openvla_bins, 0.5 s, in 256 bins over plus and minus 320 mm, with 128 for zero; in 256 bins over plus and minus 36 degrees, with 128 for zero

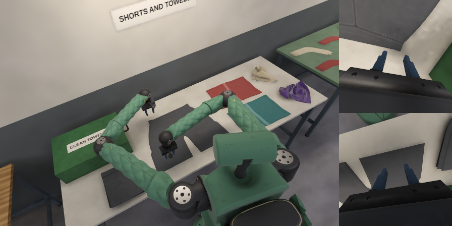R 2 285 1346, 12 65 75, -89 41 -22, 46. L -158 -1 1613, 11 66 74, -89 40 -23, 46. Base. Camera 1317, -11 -66 -75

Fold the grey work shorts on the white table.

102 155 135 128 128 128 107 128 141 147 128 128 128 107 128 128 128
